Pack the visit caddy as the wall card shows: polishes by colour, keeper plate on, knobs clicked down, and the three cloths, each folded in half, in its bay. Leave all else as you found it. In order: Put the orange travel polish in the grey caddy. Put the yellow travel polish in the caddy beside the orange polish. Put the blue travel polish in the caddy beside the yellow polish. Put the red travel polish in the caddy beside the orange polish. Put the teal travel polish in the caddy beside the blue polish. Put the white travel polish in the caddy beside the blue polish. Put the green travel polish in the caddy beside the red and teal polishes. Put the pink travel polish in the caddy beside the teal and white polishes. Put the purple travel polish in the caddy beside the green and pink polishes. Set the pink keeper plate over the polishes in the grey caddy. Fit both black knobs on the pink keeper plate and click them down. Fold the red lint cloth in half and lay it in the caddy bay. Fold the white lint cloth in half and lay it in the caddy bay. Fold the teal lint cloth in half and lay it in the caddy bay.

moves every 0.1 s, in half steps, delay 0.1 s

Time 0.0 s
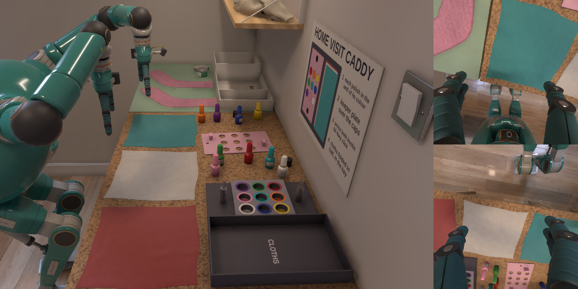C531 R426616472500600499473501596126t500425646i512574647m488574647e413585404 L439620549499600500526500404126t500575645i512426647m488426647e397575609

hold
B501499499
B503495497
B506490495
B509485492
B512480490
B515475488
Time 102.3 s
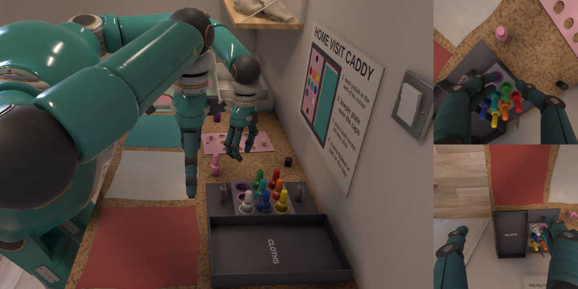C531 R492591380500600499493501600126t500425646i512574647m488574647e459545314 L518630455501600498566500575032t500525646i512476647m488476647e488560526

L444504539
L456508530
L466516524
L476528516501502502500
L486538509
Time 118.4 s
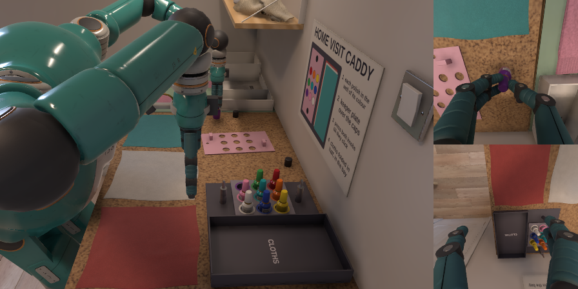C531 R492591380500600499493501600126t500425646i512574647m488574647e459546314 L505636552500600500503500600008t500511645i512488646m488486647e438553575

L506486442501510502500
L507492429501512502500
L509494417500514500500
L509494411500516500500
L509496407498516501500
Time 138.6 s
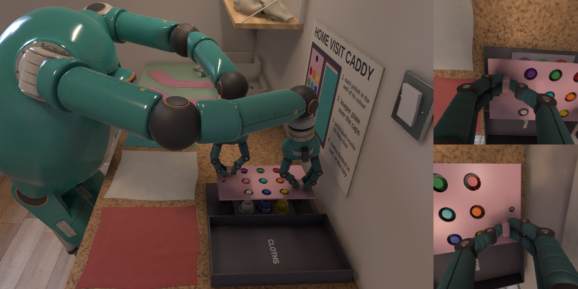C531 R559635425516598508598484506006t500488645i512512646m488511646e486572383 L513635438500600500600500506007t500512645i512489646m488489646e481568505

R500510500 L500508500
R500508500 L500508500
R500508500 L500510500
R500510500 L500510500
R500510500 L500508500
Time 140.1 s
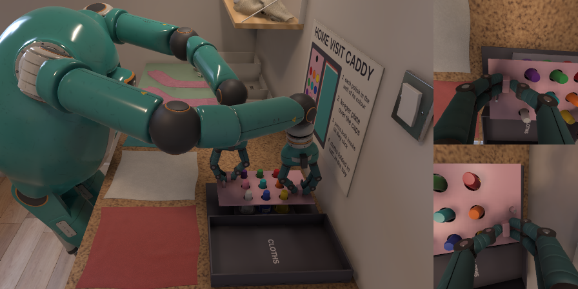C531 R559640426516598508598484506011t500486645i512514647m488514647e486574383 L513640438500600500600500506012t500515645i512487646m488486647e480570504

Rt500497500 Li500497500m500497500
Rt500496501 Li500497500
Li500497500
Rt500496501
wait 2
R500500500t500497501 L500498500t500501499
Rt500497501
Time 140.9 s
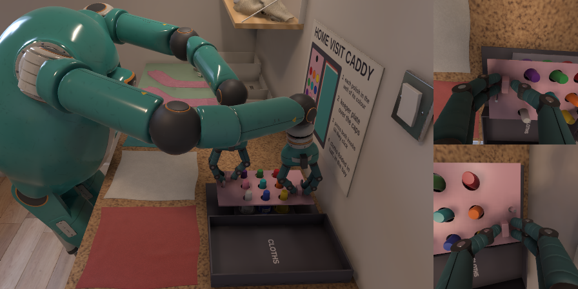C531 R559640425516598507598484506015t500483644i512516647m488516647e486574383 L513639438500600500600500506017t500517645i512483646m488484647e481570504

Rt500497501 Lt500500499
Lt500499501
Lt500499501
Rt500494501i500505500m500505500 Lt500505501i500494501m500495500
R500494500t500485501i500512500m500512500 L500494500t500512500i500486500m500488500
R497486499t500483501 L500486500i500484500m500489500
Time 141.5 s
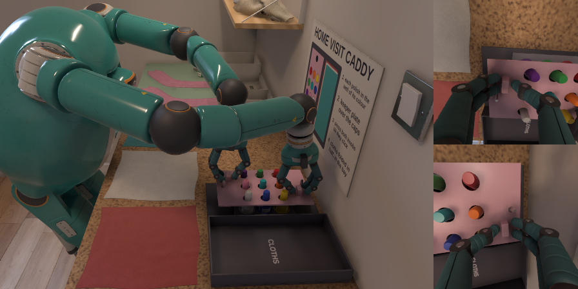C531 R558639425516598507598484506026t500477646i512520647m488520647e486574383 L513639438500600500600500506026t500522646i512479647m488480647e481570505

R496472500t500489500 L500472500i500491500
R496462501t500499500 L500462500i500498500
R496460506 L499462509i500502500
R495466508t500504500 L498468518
R496478512498494501500 L500480534500498500500i500502500
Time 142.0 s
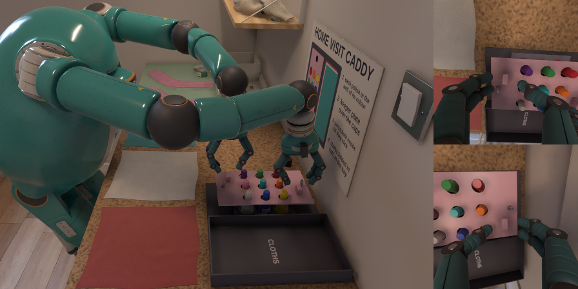C531 R557630427516598507598483506041t500470646i512528647m488528647e485570382 L513630440500600500600500506040t500529645i512471647m488472647e482564508

R498486516497484499500 L499492548500496500500
R497494520495476498500 L500500566498496501500
R496496523495472498500 L500502577498496501500
R496500527495468498500e506492510 L500502588498494501500
R495500532495466498500 L499504592498492501500
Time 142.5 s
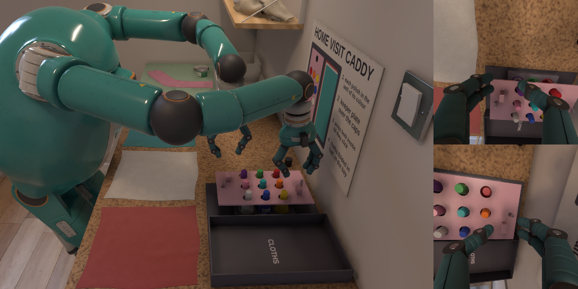C531 R556629432516598507595483528040t500470646i512528647m488528647e486569384 L512629458501600498599499510040t500529645i512472647m488472647e489562529

R495500532494464496500 L500506594498494501500
R495502532494464496500 L502510595498494501500
R494500530494464496500 L506512594498494501500
R495500532493464498500 L510512593498496501500
R495500532493464498500 L512514592498496501500
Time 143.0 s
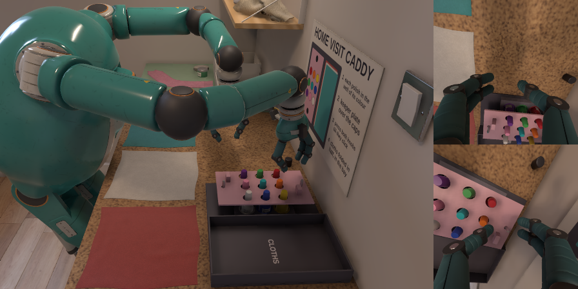C531 R555629441517598507577483561040t500470646i512528647m488528647e488569388 L514632485501600496599500516040t500529645i512472647m488472647e488563555

R495502532494464496500 L512516592498496501500
R497502531494464496500 L512516592498496501500
R497504531495464498500 L512516592
R499504530495466498500 L512516592497496499500
R500506532492466497500 L512516594e467496570
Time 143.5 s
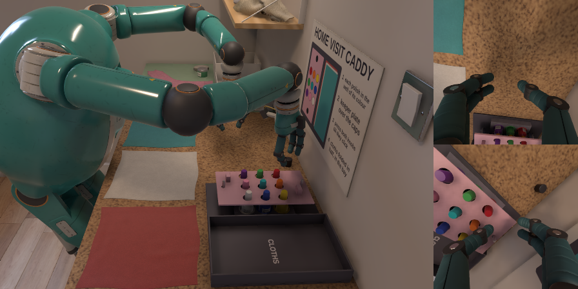C531 R554629449517598508555484582040t500470646i512528647m488528647e490569393 L516636508501600494598500519040t500529645i512472647m488472647e481564576

R500506532492464497500 L512516594498496501500
R500506532495464498500e509496524 L512516594498496501500
R502506533495464498500 L514514593
R503508535492464497500 L514512593499496498500
R500514534492464497500 L514514591
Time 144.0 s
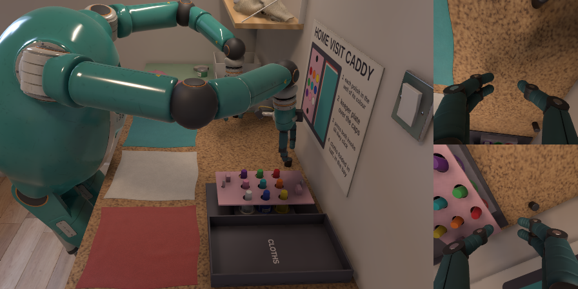C531 R554632459517598507521489597040t500470646i512528647m488528647e493570400 L520640535502600492597500523040t500529645i512472647m488472647e471564592

R505510535492464497500 L518512592
R506512532493464498500 L519510589
R506514532495466498500 L517510583
R506514532494466496500 L515508573
R506514532492466497500 L511506562
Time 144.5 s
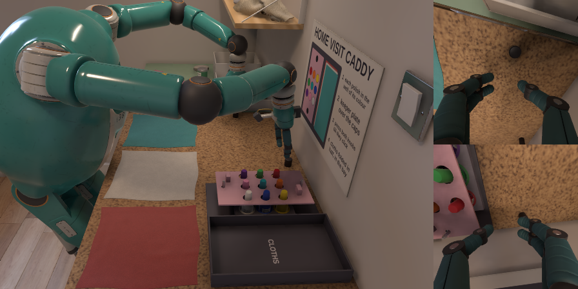C531 R556635467518598507491495599040t500470646i512528647m488528647e495572408 L524643556502600492597500523040t500529645i512472647m488472647e463565601

R506514528493468498500 L508506548
R507514525495470498500 L506510538
R508514521497476497500 L503510525
R509514518497482499500 L501506513
R512522521497490499500 L500504504
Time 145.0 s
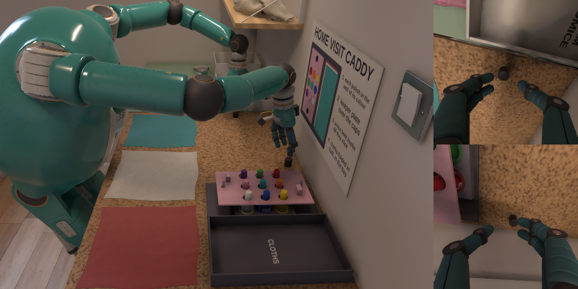C531 R558638473518598507467499594040t500470646i512528647m488528647e496574416 L526645564503600492597499523040t500529645i512472647m488472647e461566603

R518530523
R519532523
R519528516500500500500
R512520510
R508512505
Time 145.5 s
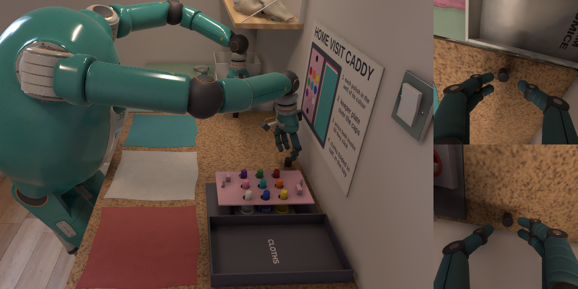C531 R562646478518598506466500594040t500470646i512528647m488528647e496578426 L526645565503600492597499523040t500529645i512472647m488472647e461566603

R505506502
hold
R500500500
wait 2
R500502500 L500502500
R500506500 L498506501
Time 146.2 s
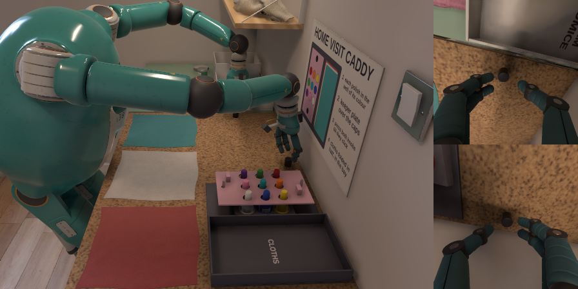C531 R563646478518598506466500594040t500470646i512528647m488528647e496578427 L526645565503600492597499523040t500529645i512472647m488472647e461566603

R503512501 L498512501499500503500
R503516501 L498518501
R503520501 L500524500
R503522501 L500524500
R500520500 L500522500
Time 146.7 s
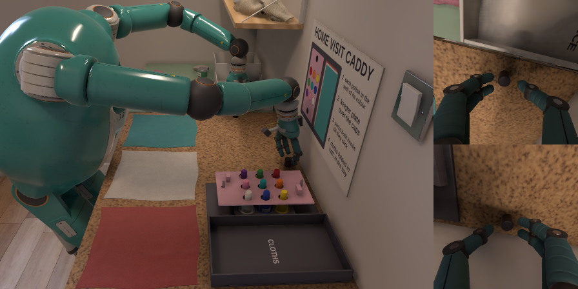C531 R563651479518598506466500594040t500470646i512528647m488528647e495581429 L525651565501600492597501523040t500529645i512472647m488472647e462568602

R500516500 L498518501
R500510500 L500512500
R500506500 L500506500
hold
hold
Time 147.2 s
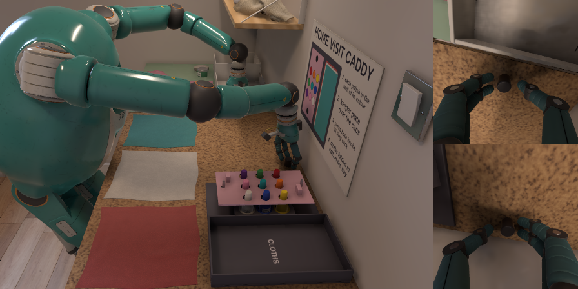C531 R563654478518598506466500594040t500470646i512528647m488528647e495582430 L525653565501600492597501523040t500529645i512472647m488472647e462570602

hold
Rt500506500i500494500m500494500 Lt500495500i500505500m500505500
R499500503
Rt500506500 Lt500495500i500505500m500505500
Rt500506500i500494500m500494500 Lt500495500i500505500m500505500
Rt500506500i500494500m500494500 Lt500495500i500505500m500505500
Rt500506500i500494500m500494500 Lt500495500i500505500m500505500
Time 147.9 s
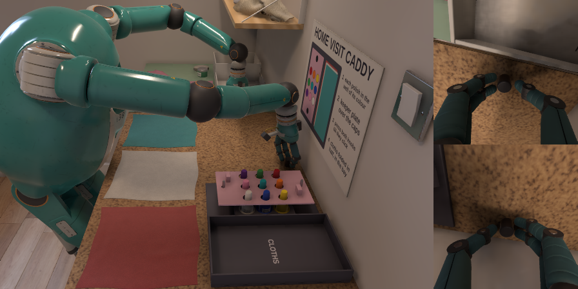C531 R563654479518598506466500594023t500479646i512520647m488520647e495582430 L525653565501600492597501523026t500521645i512479647m488479647e462570602

Rt500506500i500494500m500494500 Lt500495500i500505500m500505500
Rt500506500i500494500m500494500 Lt500495500i500505500m500505500
Rt500501500i500494500m500499500 Lt500495500i500505500m500506500
Rt500506497i500496498m500496498 Lt500499500i500501500m500501500
Rt500514494i500491496m500490496 Lt500492497i500506498m500507497
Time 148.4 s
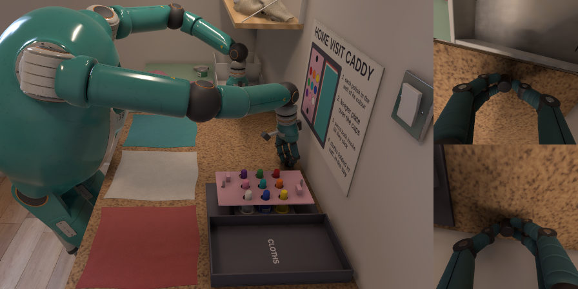C531 R563653479518598506466500594015t500483646i512515648m488516647e495582430 L525653565501600492597501523017t500517646i512484647m488483648e462570602

Rt500521490i500487493m500485493 Lt500484492i500511495m500512494
Rt500516493i500489495m500488495 Lt500478489i500516493m500517492
Ri500488496 Lt500480490m500516493
Ri500488496m500488496 Lm500517494
hold
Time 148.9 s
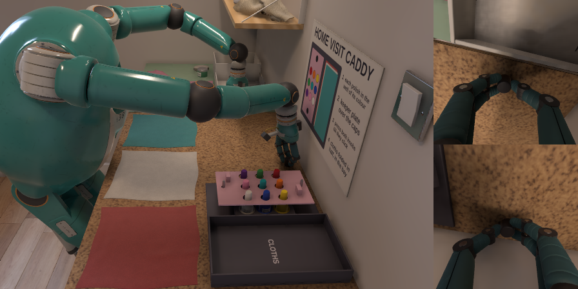C531 R563654479518598506466500594012t500485645i512515647m488515646e495582430 L525653565501600492597501523014t500515644i512485646m488484646e462570602

hold
Rt500516493i500487495m500487495 Lt500483493i500513495m500515494
Lt500487495i500510496m500513495
Rt500517493i500486495m500486495
Rt500517492i500486494
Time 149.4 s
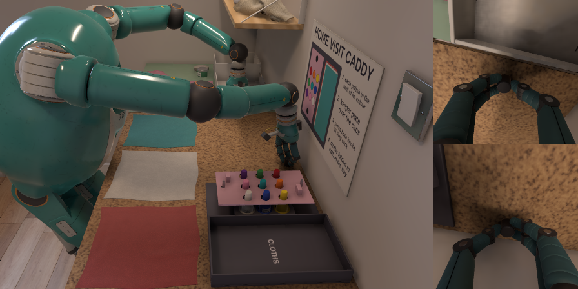C531 R563654479518598506466500594012t500485645i512515647m488515646e495582430 L525653565501600492597501523014t500516645i512485646m488484647e462570602

Lm500512495
Rt500518492i500485494m500485494
hold
hold
Rt500519491m500484494
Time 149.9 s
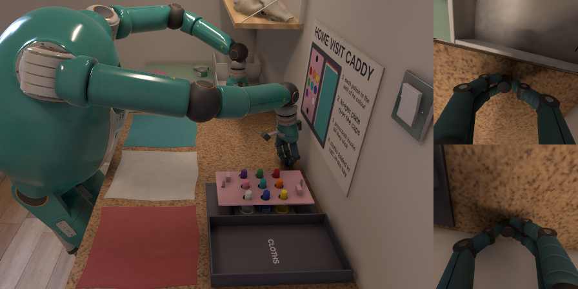C531 R563654479518598506466500594012t500485645i512514646m488515646e495582430 L525653565501600492597501523014t500516645i512485646m488484646e462570602

Ri500484493
hold
Rt500520490m500484493
R499496498 L500498500
R499490498 L500490500
R497478499e506482487 L499478496
R497464499 L496466491e499476503
R497452497 L495462482
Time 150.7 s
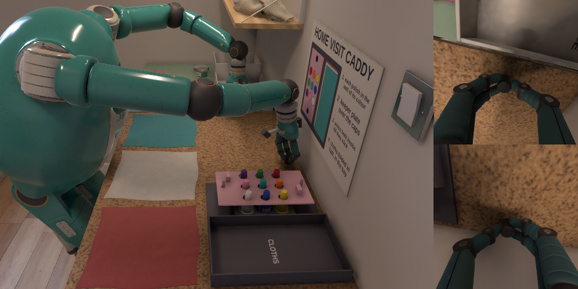C531 R563649478518598506466500594012t500485645i512514646m488515646e496579427 L525649564501600492597501523014t500516645i512485646m488484646e462567603

R495440498500498500500 L495464470500502500500
R493438492 L491476454
R494438485 L489484438500502500500
R496448474 L486492424500504500500
R498460460501498502500 L484494414
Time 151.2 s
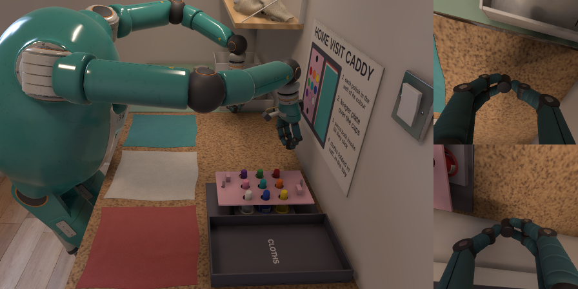C531 R561634475518598506465500594012t500485645i512514646m488515646e497571420 L522643550502600492598500521014t500516645i512485646m488484646e465565600

R500472449500496500500 L483494406498504501500
R501484442500494500500 L485492405
R501494435500492500500e492490445 L482492404500504500500
R501498435501492502500 L483492406500504500500
R501500435500494500500 L483490406500504500500e538496447
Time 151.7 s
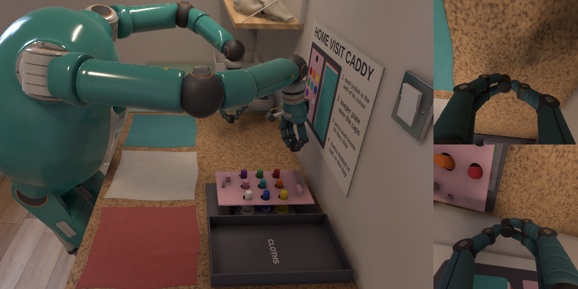C531 R561629458517598508459500591012t500485645i512514646m488515646e495568406 L517640522501600491598500517014t500516645i512485646m488484646e474566589

R502500437500494500500 L485488405499504498500e538494443
R501498435500494500500 L485486405499506498500
R501498435500494500500 L485486405500506500500
R502498437500494500500 L486484407498506501500
R503498441500494500500 L488480406498508501500
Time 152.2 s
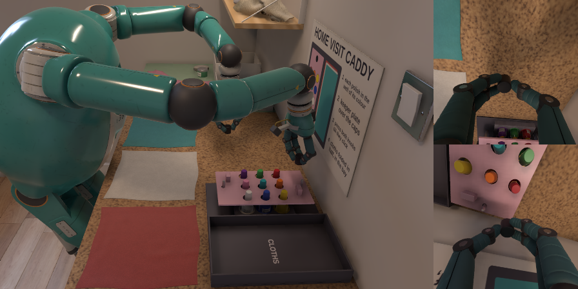C531 R562629442518598509455500589012t500485645i512514646m488515646e491568394 L514637500501600491599500513014t500516645i512485646m488484646e483565572

R501504448500494500500 L488478406500508500500
R502512461 L488478406500508500500
R501516474 L488480406500506500500
R499516487 L488480408500506500500
R500510496 L488482408500508500500
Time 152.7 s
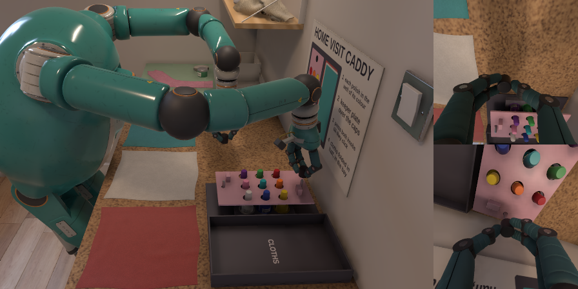C531 R562632433517598509452500588012t500485645i512514646m488515646e489570388 L510631472500600491600500505014t500516645i512485646m488484646e489564551

L490482407499508498500
L494486406499506498500
R500500500 L498492405500506500500
L498496406498506501500
Rt500520491i500483493 L500498410497504499500
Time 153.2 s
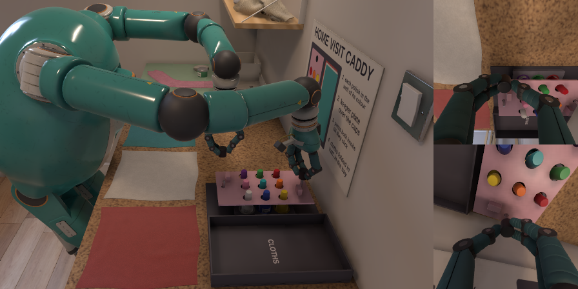C531 R562632433517598509452500588012t500485645i512514646m488515646e489570388 L509628449500600491600500500014t500516645i512485646m488484646e488564526

L501500420499504498500t500485493i500511496m500513495
L503500430
L503504445500502500500t500484493m500514495
L502512461
R500500500 L501516476499502498500
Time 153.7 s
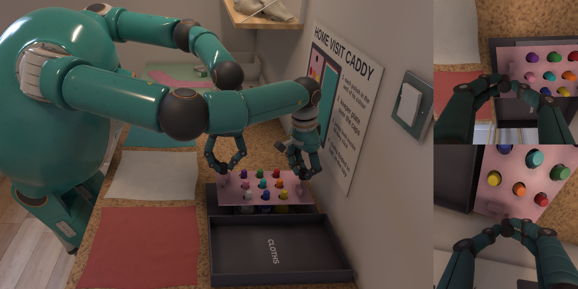C531 R562632433517598509452500588012t500485645i512514646m488515646e489570388 L510629432499600491600501497014t500516645i512485646m488484646e482565506

L501514487
L502510495
hold
hold
hold
R500500500499500503500t500528484i500476488m500477489 L501502502498500501500t500478489i500517493m500520492
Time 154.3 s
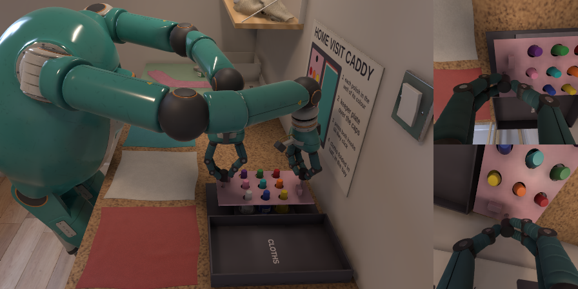C531 R562632433517598509452500588012t500485645i512514646m488515646e489570388 L510632430500600491600500497014t500515645i512485646m488484646e481567504

R500504500498498507500t500530483i500475487m500475488 L503504501497500503500t500476488i500519492m500521491
R501504502t500530482i500474487 L503504501497500503500t500475487
R501504502499500503500 L500504500
R502504499 L500504500t500479490i500516494m500519492
R500506500t500530483 L500506500
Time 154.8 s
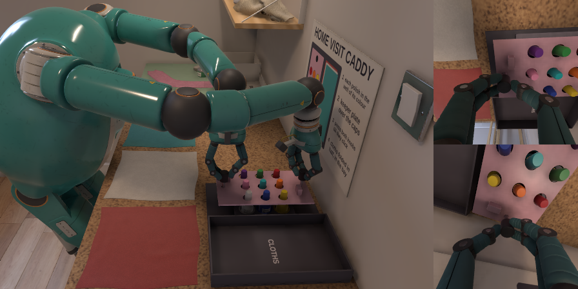C531 R562633433514599508452499588011t500486645i512514646m488514646e490571391 L510633430499599489600501497013t500515645i512486646m488484646e481568505

R500508500 L500506500
R500508500 L500506500i500516493
R500508500 L500508500
R500508500 L500508500
R500508500 L500508500
